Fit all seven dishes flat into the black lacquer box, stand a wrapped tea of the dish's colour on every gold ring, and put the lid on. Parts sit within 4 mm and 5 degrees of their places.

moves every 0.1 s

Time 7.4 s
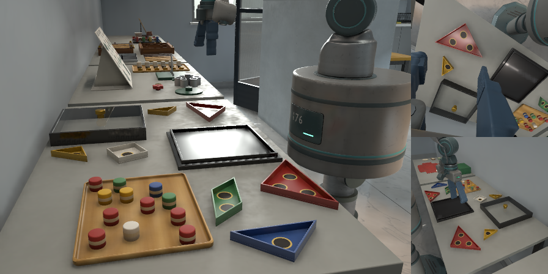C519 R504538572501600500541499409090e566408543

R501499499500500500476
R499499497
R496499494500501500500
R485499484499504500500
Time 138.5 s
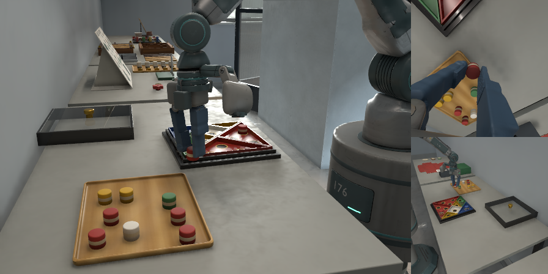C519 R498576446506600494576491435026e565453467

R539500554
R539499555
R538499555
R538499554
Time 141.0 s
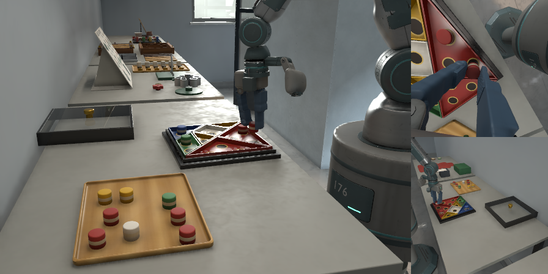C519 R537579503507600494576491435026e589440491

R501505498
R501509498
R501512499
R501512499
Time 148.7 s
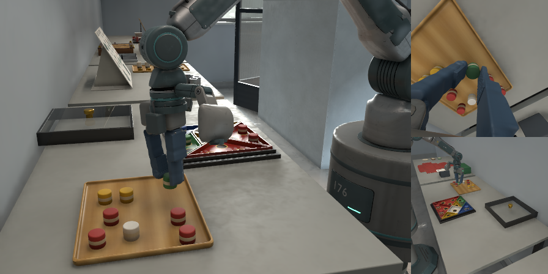C519 R486578420507600495576491436026e555464454

R507482545500495500500
R508492559500494500500
R509497565500494500500
R509499567501493500500
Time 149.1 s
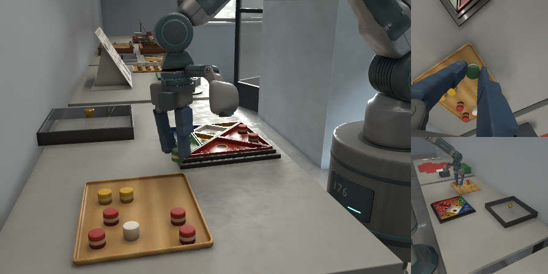C519 R489576445507600494582491443026e560457466

R509499568501493500500
R510499568501493499500
R510500567501493499500
R508499563502493500500
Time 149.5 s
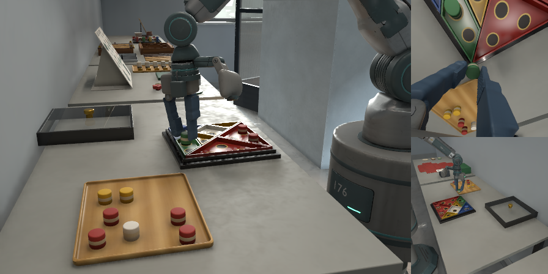C519 R492576473508600494587490452026e562453479

R508499555502494500500
R506501537501496500500
R503503520501498500500
R501507507
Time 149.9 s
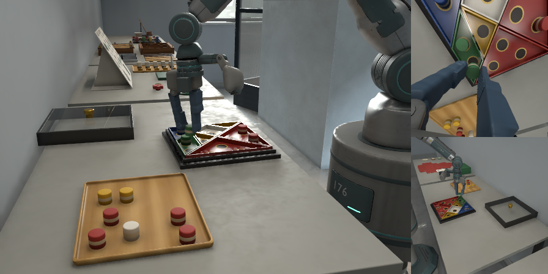C519 R493576487508600495590491457026e563453486

R501509501
R502506500
R501501500
hold
hold
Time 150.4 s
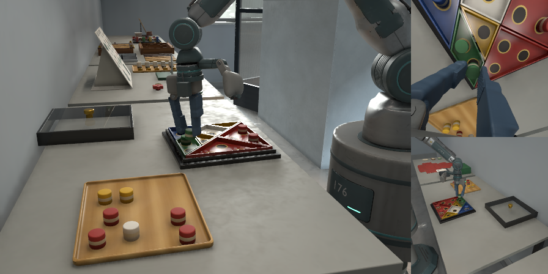C519 R493579488508600496590491457026e561454486

hold
hold
R502498499
R502498498
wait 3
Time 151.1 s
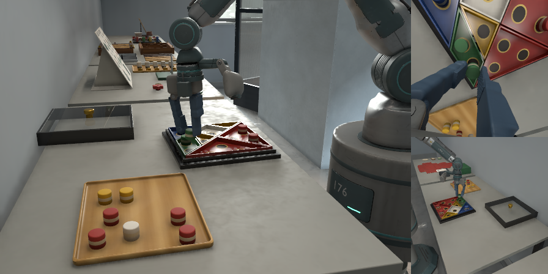C519 R493579487508600496590491457026e561454486

R501502500
R501506499
R501510499
R502512499
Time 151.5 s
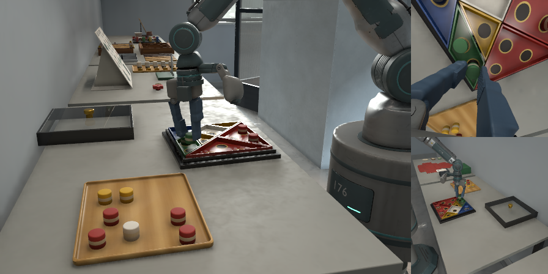C519 R493583487508600496590491457026e560455486

R502513499
R501511499
R501507500
R501503500
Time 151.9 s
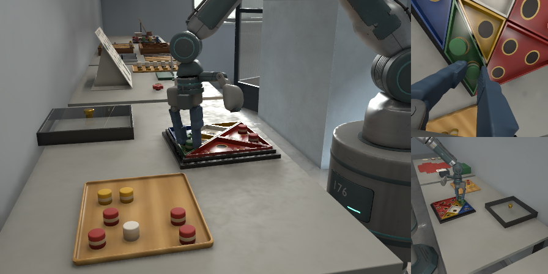C519 R494587487508600496590491457026e557457486

hold
hold
R501499499500500500510
R501499500500500500505
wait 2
